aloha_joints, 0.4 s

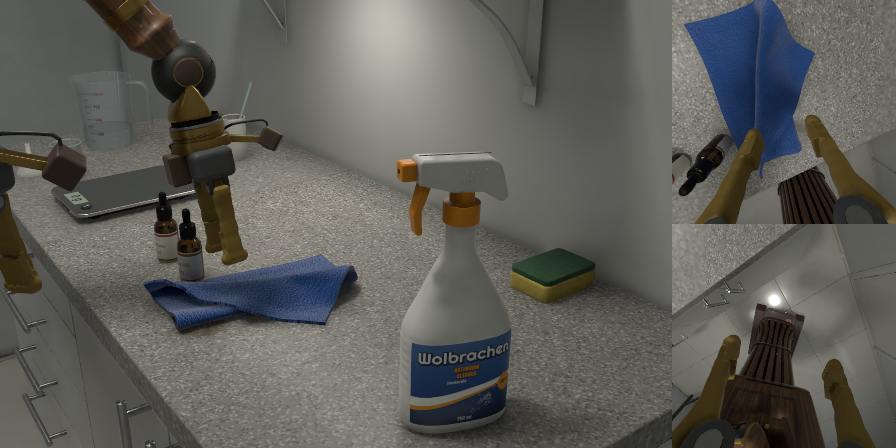R joints 127 14 78 103 124 81 -98, 365 4 1053, 0 0 -100, 0 -100 0, 100. L joints 155 10 -17 114 14 -31 6, 437 354 960, 18 -8 -98, 59 -79 17, 52. Torso joints 341. Camera 737 -455 1337, -18 91 -38, 98 19 -2
[2.705, 0.171, -0.303, 1.992, 0.237, -0.533, 0.109, 0.52, 2.217, 0.236, 1.363, 1.790, 2.162, 1.418, -1.702, 1.00, 0.341]

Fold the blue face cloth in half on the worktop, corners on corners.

[2.360, 0.056, -0.284, 1.443, 0.234, -0.897, 0.286, 0.52, 2.216, 0.236, 1.363, 1.789, 2.163, 1.418, -1.703, 1.00, 0.341]
